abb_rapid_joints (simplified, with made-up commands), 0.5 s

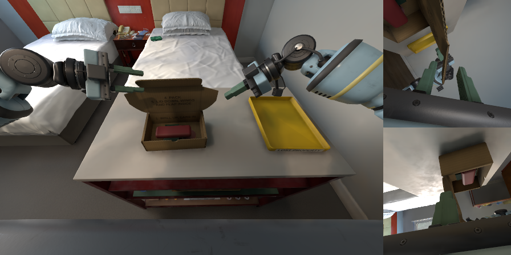R joints 114 44 -80 85 -56 65 -56, 581 -132 978, 1 75 -67, -100 1 0, 0. L joints 102 62 -65 112 120 -39 98, 542 152 1058, 34 -88 -35, 73 1 68, 36. Torso joints 377. Base. Head 0 52. Camera 201 -1 1272, 62 0 -78, 0 -100 0
T_ROB_R: MoveAbsJ [114.0,44.3,-80.3,85.4,-56.0,65.1,-55.8], v10, fine, tool0;
T_ROB_R: g_MoveTo 0.0;
T_ROB_L: MoveAbsJ [102.1,62.4,-64.8,111.5,120.3,-38.7,97.8], v10, fine, tool0;
T_ROB_L: g_MoveTo 36.2;
Set_torso [376.8];
Set_base [0.0,0.0,0.0];
Set_head [0.0,51.6];

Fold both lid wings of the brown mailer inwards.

T_ROB_R: MoveAbsJ [114.0,44.2,-80.3,85.3,-56.0,65.1,-55.9], v10, fine, tool0;
T_ROB_L: MoveAbsJ [109.6,61.3,-67.8,92.8,129.0,-65.5,106.1], v200, fine, tool0;
Set_base [0.0,-0.1,0.0];
Set_head [0.1,51.5];
